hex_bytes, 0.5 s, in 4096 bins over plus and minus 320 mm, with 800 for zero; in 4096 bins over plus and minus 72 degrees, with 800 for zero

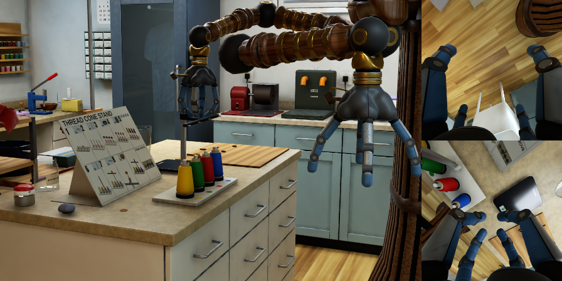R -45 277 2183, -2 100 0, 20 0 98, 42, tips 0 -31 179, 30 0 179, 0 31 179, -30 0 179. L 335 279 1265, 0 100 0, 18 0 98, 195, tips 0 110 179, 110 0 179, 0 -110 179, -110 0 179. Base. Camera 1376, 0 17 99, 100 0 0

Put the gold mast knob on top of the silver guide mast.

8BFB7B8F880E7F7418C8A800800800800800800800800800800800800800800800800800800000800800800800800800800800800800800800800800800
